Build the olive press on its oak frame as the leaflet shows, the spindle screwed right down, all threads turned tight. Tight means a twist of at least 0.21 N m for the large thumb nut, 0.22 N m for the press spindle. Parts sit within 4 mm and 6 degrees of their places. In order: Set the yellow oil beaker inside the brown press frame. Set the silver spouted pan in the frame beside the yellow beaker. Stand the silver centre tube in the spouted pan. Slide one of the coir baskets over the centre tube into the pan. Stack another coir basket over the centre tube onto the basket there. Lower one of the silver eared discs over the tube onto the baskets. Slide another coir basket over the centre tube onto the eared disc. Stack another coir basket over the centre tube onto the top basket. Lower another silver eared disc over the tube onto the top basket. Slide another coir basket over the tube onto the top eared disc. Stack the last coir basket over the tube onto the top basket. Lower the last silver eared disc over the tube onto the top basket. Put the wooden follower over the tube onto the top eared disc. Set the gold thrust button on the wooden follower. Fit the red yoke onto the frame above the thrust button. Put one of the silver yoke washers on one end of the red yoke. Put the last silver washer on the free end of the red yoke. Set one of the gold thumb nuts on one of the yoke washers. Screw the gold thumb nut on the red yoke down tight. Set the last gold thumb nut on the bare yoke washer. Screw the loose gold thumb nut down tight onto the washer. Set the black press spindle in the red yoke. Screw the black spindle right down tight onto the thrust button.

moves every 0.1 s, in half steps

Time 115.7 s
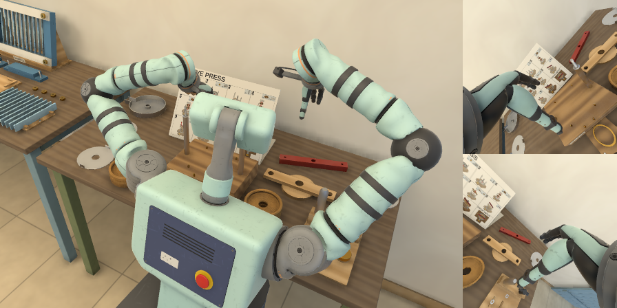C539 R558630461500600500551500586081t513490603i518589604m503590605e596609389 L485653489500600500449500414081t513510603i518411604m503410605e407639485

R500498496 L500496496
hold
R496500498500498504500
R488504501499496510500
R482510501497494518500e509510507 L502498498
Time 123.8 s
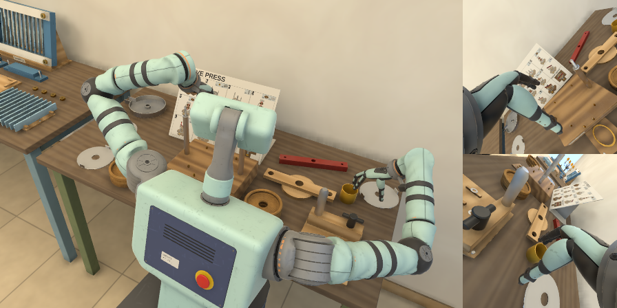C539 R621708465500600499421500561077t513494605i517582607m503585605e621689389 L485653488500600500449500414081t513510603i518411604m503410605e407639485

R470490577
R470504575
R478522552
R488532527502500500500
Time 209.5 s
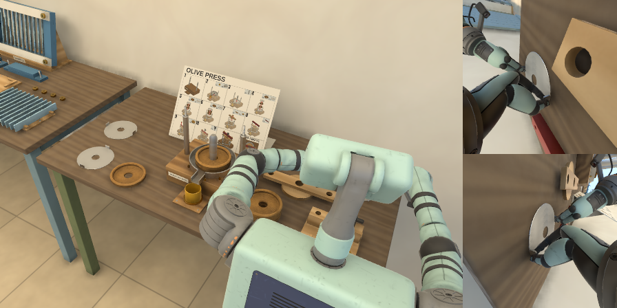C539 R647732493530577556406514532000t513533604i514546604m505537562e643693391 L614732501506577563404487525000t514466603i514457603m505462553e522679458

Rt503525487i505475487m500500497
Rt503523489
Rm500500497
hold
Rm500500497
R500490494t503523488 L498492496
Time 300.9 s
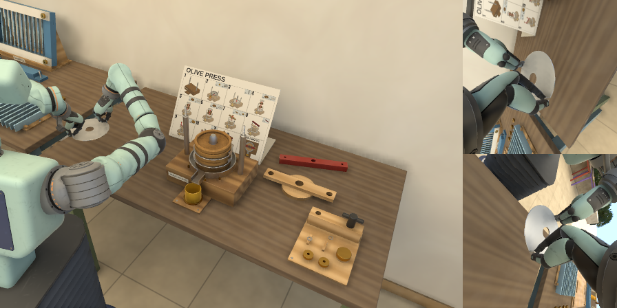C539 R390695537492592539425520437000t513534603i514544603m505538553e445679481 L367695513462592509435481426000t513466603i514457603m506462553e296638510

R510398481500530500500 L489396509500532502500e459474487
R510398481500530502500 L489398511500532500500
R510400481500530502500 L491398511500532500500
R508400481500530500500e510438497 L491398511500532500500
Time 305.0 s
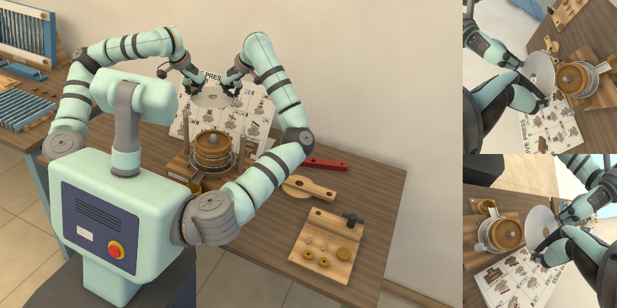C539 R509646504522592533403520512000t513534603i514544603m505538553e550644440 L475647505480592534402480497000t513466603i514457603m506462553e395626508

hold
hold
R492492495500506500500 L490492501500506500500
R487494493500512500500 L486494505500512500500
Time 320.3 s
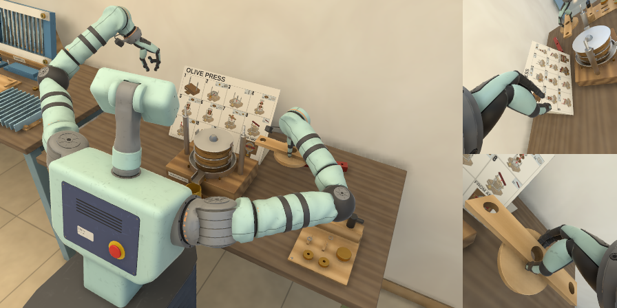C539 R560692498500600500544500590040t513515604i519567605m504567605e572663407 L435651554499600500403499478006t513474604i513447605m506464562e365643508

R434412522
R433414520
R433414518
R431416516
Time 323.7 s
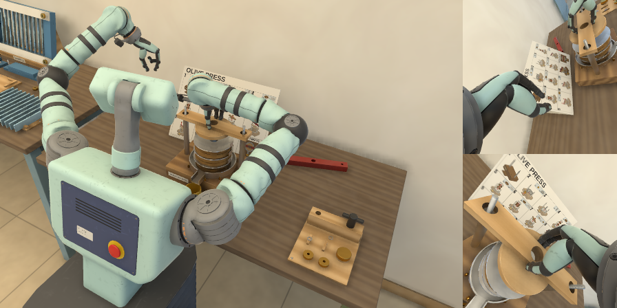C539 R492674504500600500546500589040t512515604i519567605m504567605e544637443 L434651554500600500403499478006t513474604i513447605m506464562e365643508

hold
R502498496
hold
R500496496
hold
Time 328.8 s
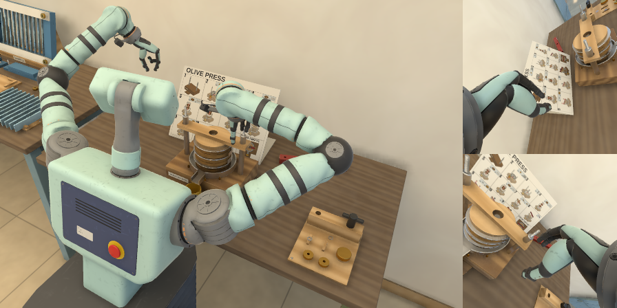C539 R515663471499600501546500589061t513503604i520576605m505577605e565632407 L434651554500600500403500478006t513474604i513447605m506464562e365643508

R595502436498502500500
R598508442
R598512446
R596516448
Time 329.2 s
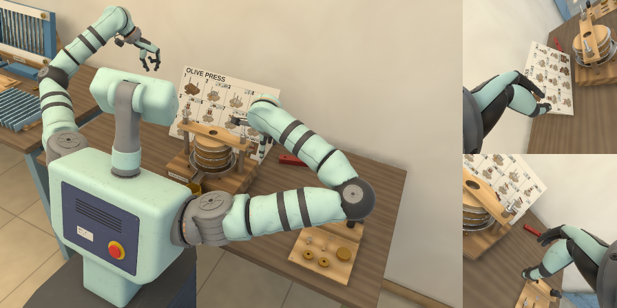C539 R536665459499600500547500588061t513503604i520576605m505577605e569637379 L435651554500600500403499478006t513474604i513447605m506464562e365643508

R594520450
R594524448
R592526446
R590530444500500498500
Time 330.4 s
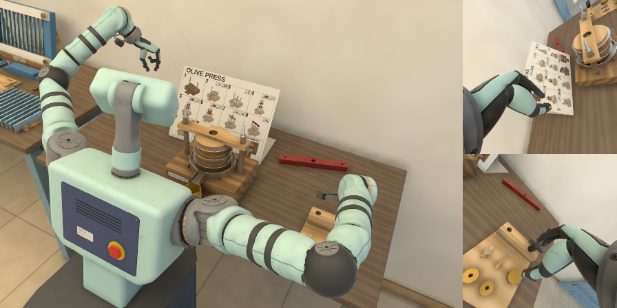C539 R590695422499600500547500588062t513503604i520576605m505577605e547635337 L435651554499600500403499478006t513474604i513447605m506464562e365643508

R533592465
R522590476500498498500
R511578485e526514520
R503556494e521512516
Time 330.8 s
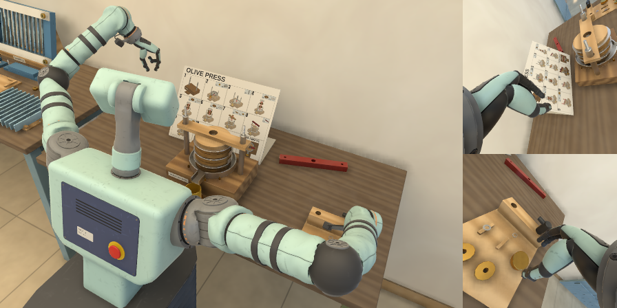C539 R595715417499600500546500589062t513503604i520577605m505577605e551637340 L435651554499600500403499478006t513474604i513447605m506464562e365643508

R500526498
R498506498
R498500498
hold
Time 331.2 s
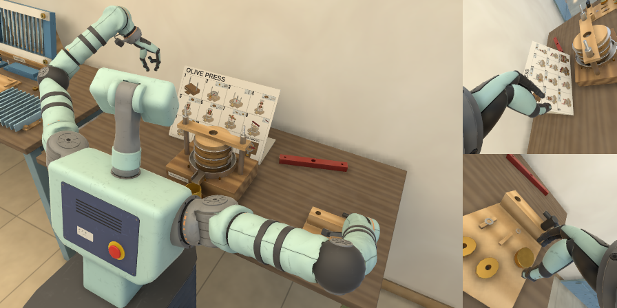C539 R595719416500600500546500589062t513503604i520577605m505577605e553638341 L435651554499600500403499478006t513474604i513447605m506464562e365643508

hold
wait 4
R498496500
hold
hold
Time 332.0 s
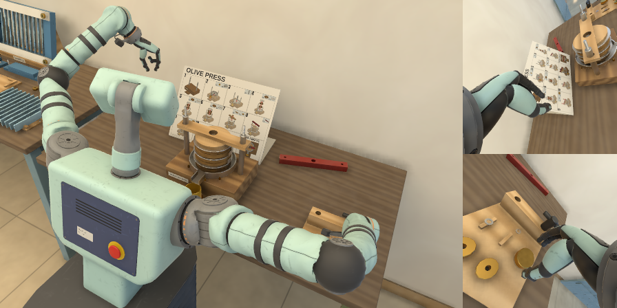C539 R595719417500600500546500589062t513503604i520577605m505577605e553638341 L435651554499600500403499478006t513474604i513447605m506464562e365643508

hold
R500518500
R500538502t500503500i500497500m500497500
R500542502t500505500i500495500m500495500
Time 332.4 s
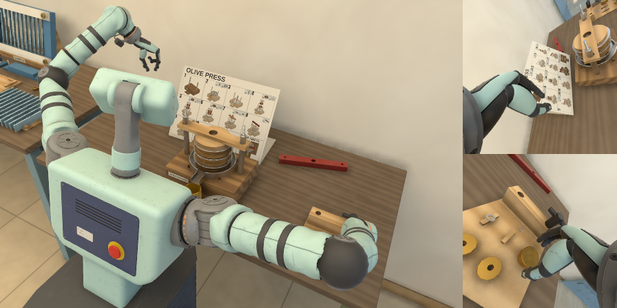C539 R595725417500600500546500589059t513504604i520575605m505575605e555638344 L435651554499600500403499478006t513474604i513447605m506464562e365643508

R500536500t500505500i500495500m500495500
R500518500t500505500i500495500m500495500
R498504498t500505500i500498500m500498500
Rt500502500i500498500m500498500
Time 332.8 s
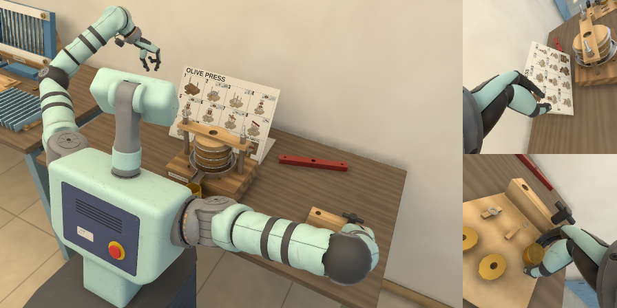C539 R596729417500600500546500589048t513510604i520570605m505570605e558639346 L435651554499600500403499478006t513474604i513447605m506464562e365643508

Rt500504500i500498500m500498500
Rt500508500i500495500m500495500
Rt500504500
Rt500499500i500495500m500495500
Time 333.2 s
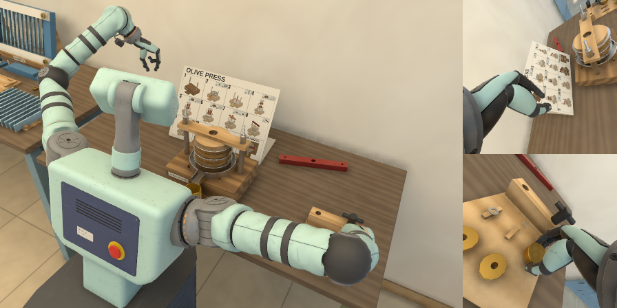C539 R596729417500600500546500589041t513512605i520565605m505565605e558639346 L435651554499600500403499478006t513474604i513447605m506464562e365643508

Rt500501500i500499500m501500500
Rt500508499i500497500m500498499
Rt501515498i499495500m500495499
Rt501518497i499493499m500493498
Rt501516497m500492498
Rt501517496i499491498m500491498
hold
Rt501517497
hold
R500494498
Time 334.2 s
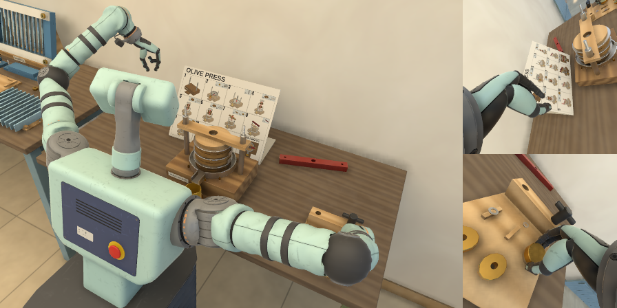C539 R596729417500600500546500589038t513515605i520565605m505565605e558639346 L435651554499600500403499478006t513474604i513447605m506464562e365643508

R500484498
R500470500
R496452502
R494434502
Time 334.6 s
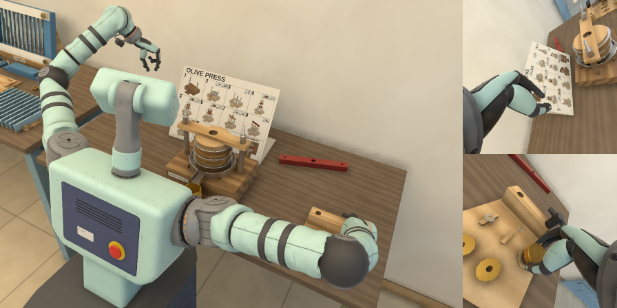C539 R596722418500600500546500589038t513515605i520565605m505565605e555638344 L435651554499600500403499478006t513474604i513447605m506464562e365643508

R487414507
R479402516e476494474
R470400525
R463404533
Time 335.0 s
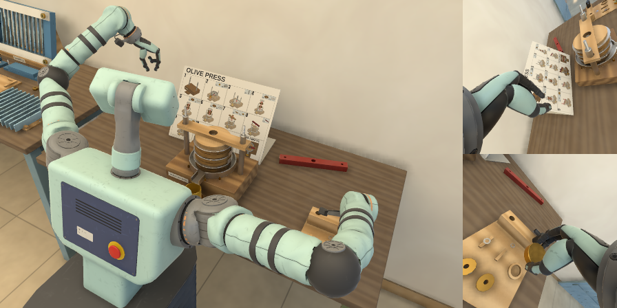C539 R591702422500600500546500589038t513515605i520565605m505565605e550636338 L435651554499600500403499478006t513474604i513447605m506464562e365643508

R455412540500498500500
R447418544
R442424549
R438430551502498500500e522504524
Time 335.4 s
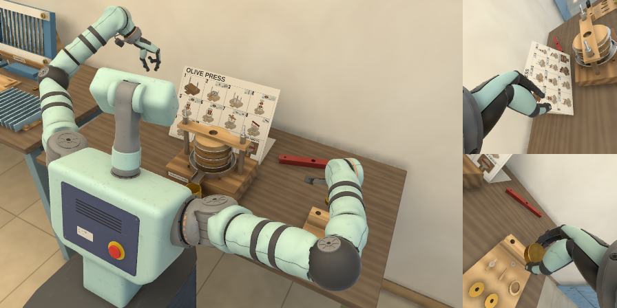C539 R579685432500600500545500589038t513515605i520565605m505565605e550634340 L435651554499600500403499478006t513474604i513447605m506464562e365643508

R436434553
R434440554500498502500
R430444556500498502500
R428446556
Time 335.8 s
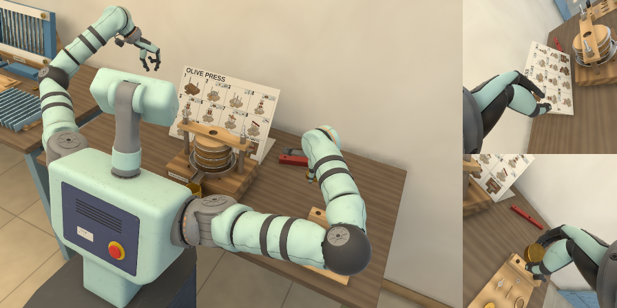C539 R565672445500600499544500590038t513515605i520565605m505565605e557635348 L435651554499600500403499478006t513474604i513447605m506464562e365643508

R424450556
R422452557
R422456557e545514609
R420462557e536508615
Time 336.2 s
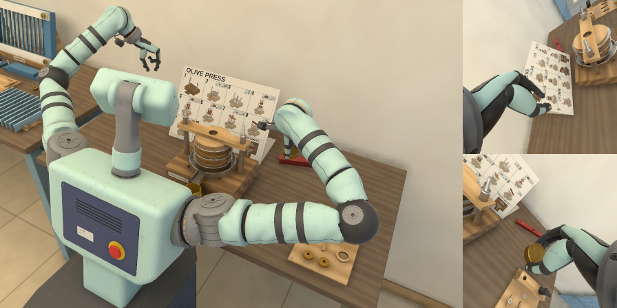C539 R548663458500600500544500590038t513515605i520565605m505565605e567638368 L435651554499600500403499478006t513474604i513447605m506464562e365643508

R418468557e520498623
R419474559
R417480561
R417484561
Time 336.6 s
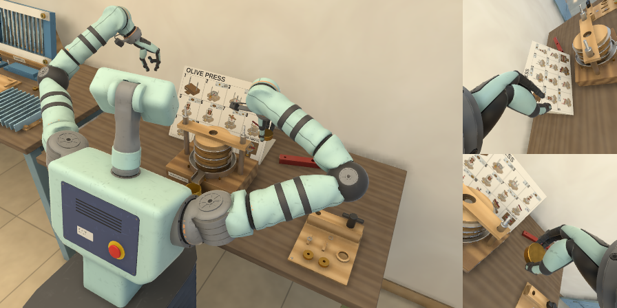C539 R530659472500600499544501590038t513515605i520565605m505565605e569636395 L435651554499600500403499478006t513474604i513447605m506464562e365643508

R419488563
R419492563502502500500
R421496563
R421502565502502502500
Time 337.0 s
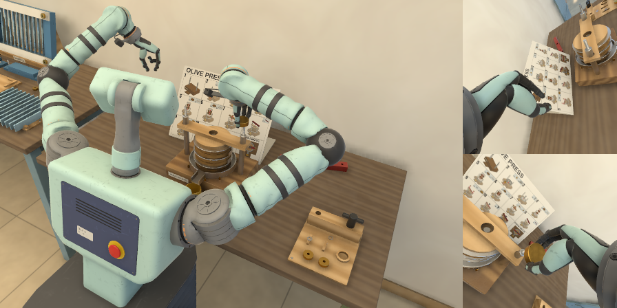C539 R513658487500600499545500589038t513515605i520565605m505565605e561630417 L434651554499600500403499478006t513474604i513447605m506464562e365643508

R423510567e443502593
R427520564500502502500e443512587
R434538558
R444554549
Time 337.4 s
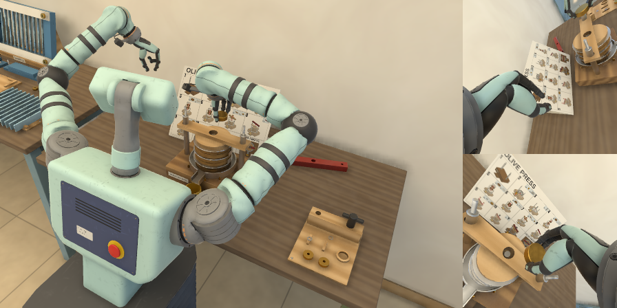C539 R497665501500600499546501589038t513515605i520565605m505565605e548631436 L434651554499600500403499478006t513474604i513447605m506464562e365643508

R462562531
R483558515
R496536504502500502500
R500514498
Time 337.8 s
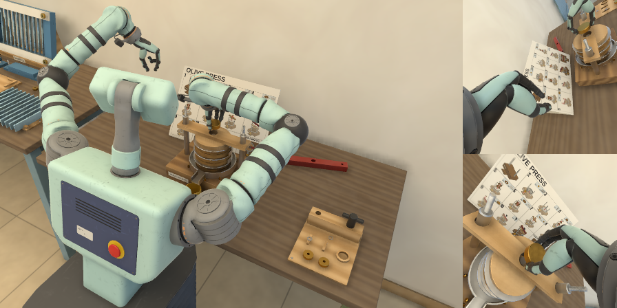C539 R493675505500600500546501589038t513515605i520565605m505565605e545637442 L434651554499600500403499478006t513474604i513447605m506464562e365643508

R500504496
hold
hold
hold
hold
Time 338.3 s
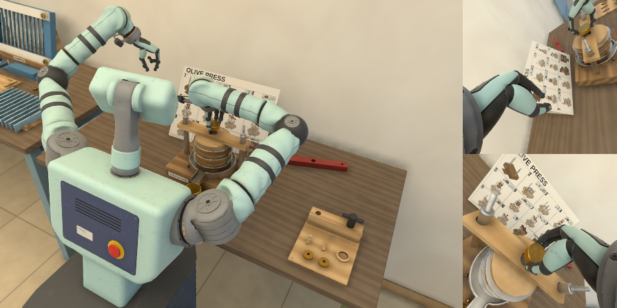C539 R493676505499600500546501589038t513515605i520565605m505565605e545638443 L434651554500600500403499478006t513474604i513447605m506464562e365643508

hold
R502496496
R503496494
hold
hold
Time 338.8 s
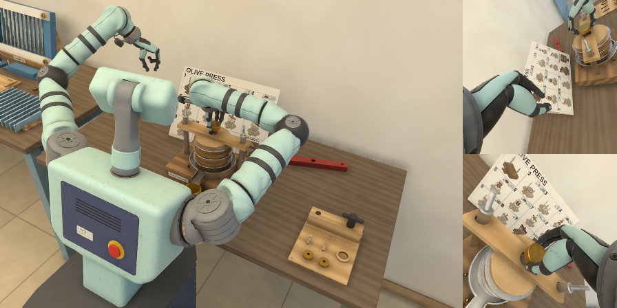C539 R493676505499600500546501589038t513515605i520565605m505565605e545638442 L434651554500600500403499478006t513474604i513447605m506464562e365643508

hold
R500504494
R497514492
R497518492
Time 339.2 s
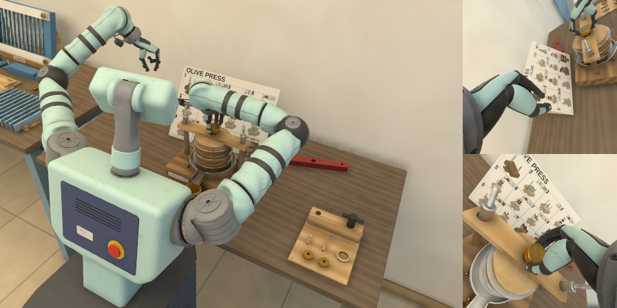C539 R493679504499600500546501589038t513515605i520565605m505565605e545639442 L434651554500600500403499478006t513474604i513447605m506464562e365643508

R500518496
R500508498
R500502496
hold
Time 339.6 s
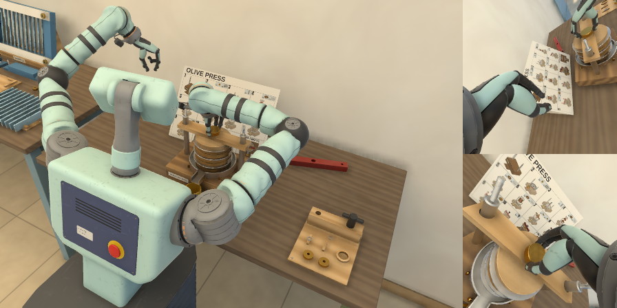C539 R493681504499600500546500589038t513515605i520565605m505565605e546640443 L434651554500600500403499478006t513474604i513447605m506464562e365643508

hold
Rt500513497i500494499m500494499
Rt500505500i500498500m500498500
Rt500499500i500501500m500501500
Rt500499500
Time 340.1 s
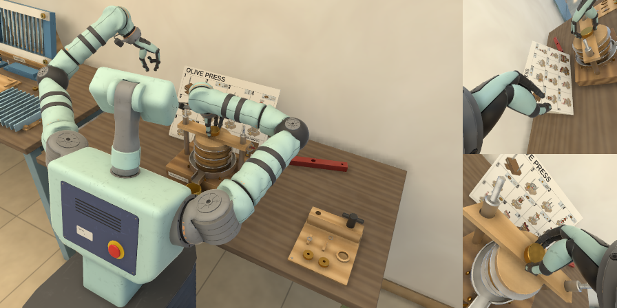C539 R493681504500600500546500589040t513513605i520565605m505565605e546640443 L434651554500600500403499478006t513474604i513447605m506464562e365643508

Rt500499500i500502500m500502500
Rt500498500i500502500m500502500
Rt500494500i500506500m500506500
Rt500492500i500507500m500507500
Rt500494500i500505500m500505500
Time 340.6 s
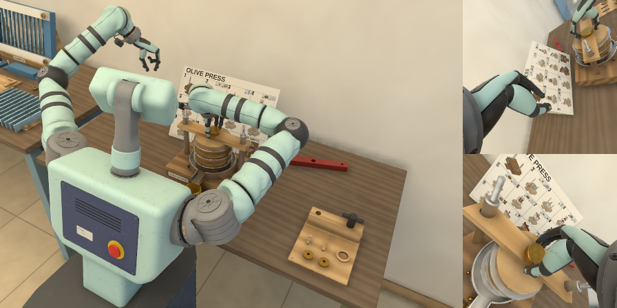C539 R493681504499600500546501589051t513508605i520571605m505571605e546640443 L434651554500600500403499478006t513474604i513447605m506464562e365643508

hold
R502494498
R504472500
R512450501t500501500i500499500m500499500e498486496
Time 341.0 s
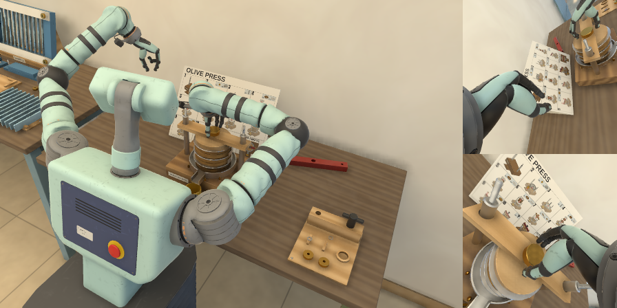C539 R493679504499600500546501589056t513505605i520573605m505573605e546639442 L434651554499600500403499478006t513474604i513447605m506464562e365643508

R545460514t500504500i500497500m500498500e517504487
R581484528t500501500i500499500m500499500e533528481
R597508532498498496500t500504500i500498500m500498500e539548481
R599526532497496492500t500499500i500501500m500501500e533554485
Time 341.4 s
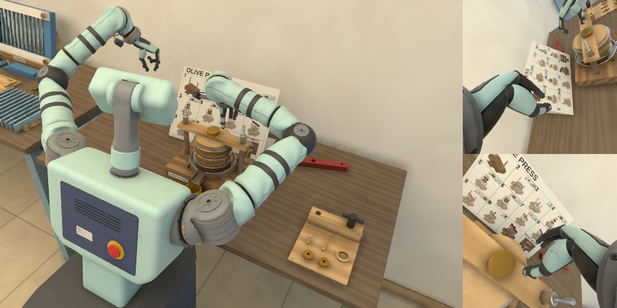C539 R508675509500600499546501589052t513507605i520571605m505572605e551643438 L434651554500600500403499478006t513474604i513447605m506464562e365643508

R595532528497492490500m500501500e527548486
R592536525495490486500m500501500
R594538518495488484500
R593542514495488484500
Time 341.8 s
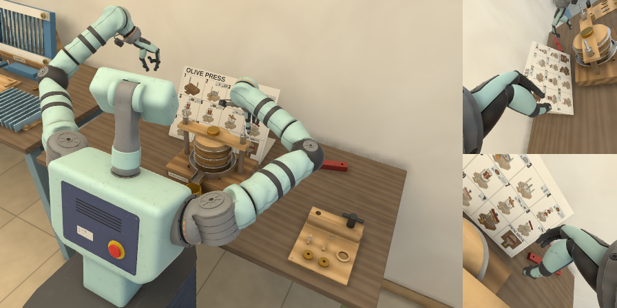C539 R529684515509599495539501592054t513506605i520572605m505573605e557653434 L434651554500600500403500478006t513474604i513447605m506464562e365643508

R595542512497488484500
R595542512497488484500
R593542514497490486500
R593540514497490486500
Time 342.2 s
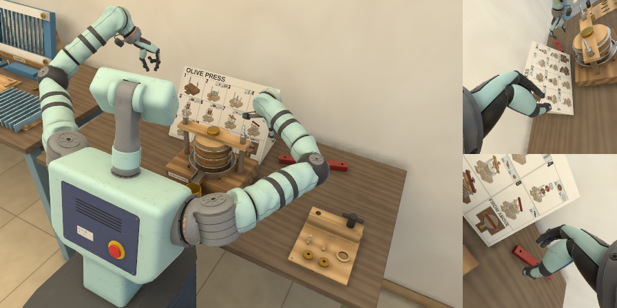C539 R550693519521598492531501595054t513506605i520572605m505573605e561660431 L434651554499600500403499478006t513474604i513447605m506464562e365643508

R594540516497490486500
R594542516497490486500
R592544519499488486500
R590548519499488486500
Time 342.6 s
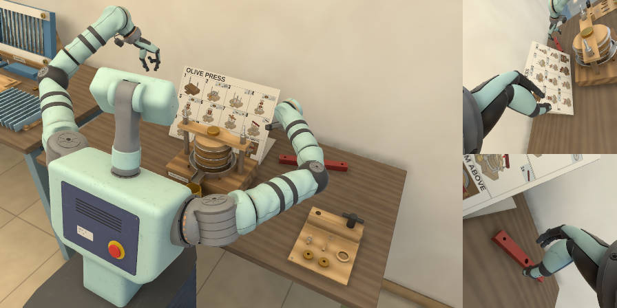C539 R572703523531595491523501597054t513506605i520572605m505573605e561667430 L434651554499600500403499478006t513474604i513447605m506464562e365643508

R586552519499490486500
R578556518499490486500
R559558513501490488500
R539550507501492490500
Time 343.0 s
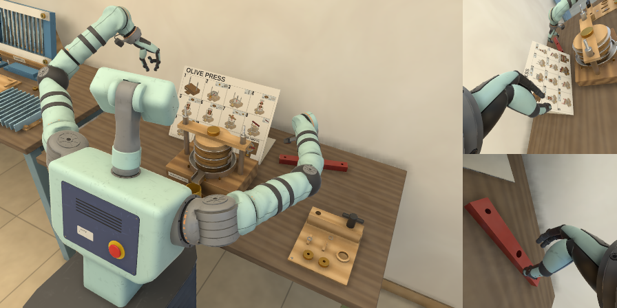C539 R589716527540591492516501599054t513506605i520572605m505573605e558673434 L434651554499600500403499478006t513474604i513447605m506464562e365643508

R516532503501496492500
R502514500502498496500
R498502498
hold
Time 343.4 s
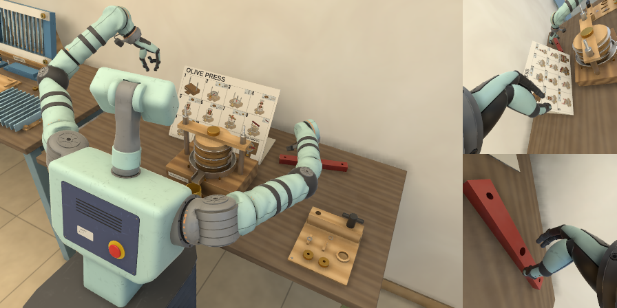C539 R592721527543590494514500599054t513506605i520572605m505573605e556675435 L434651554499600500403499478006t513474604i513447605m506464562e365643508

R498496496500500500500
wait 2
R498496498
hold
R496508498
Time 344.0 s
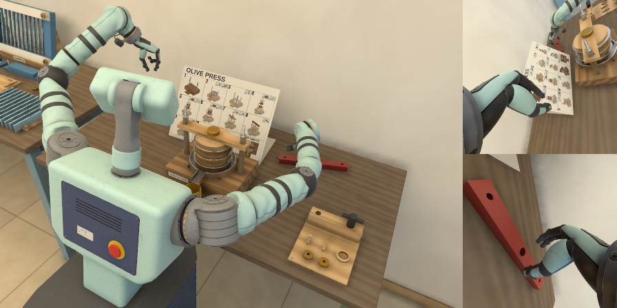C539 R592722528543590494514500599054t513506605i520572605m505573605e556675435 L434651554499600500403499478006t513474604i513447605m506464562e365643508

R494526498
R494538498t500504500i500495500m500495500
R496538498t500509500
R496528496i500495500m500495500
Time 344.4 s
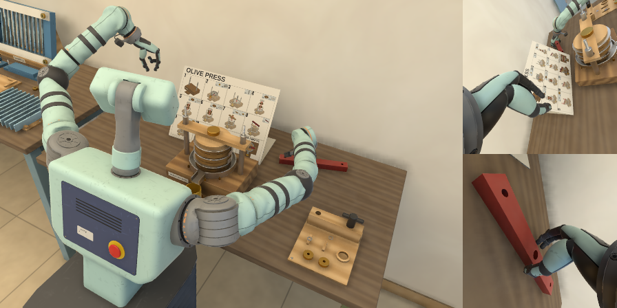C539 R591730528543590493514501599045t513511605i520568605m505569605e554679436 L434651554499600500403499478006t513474604i513447605m506464562e365643508

R498510496t500503500i500495500m500495500
Ri500498500m500498500
Rt500508498i499495499m500495499
Rt500501500i500498500m500498500
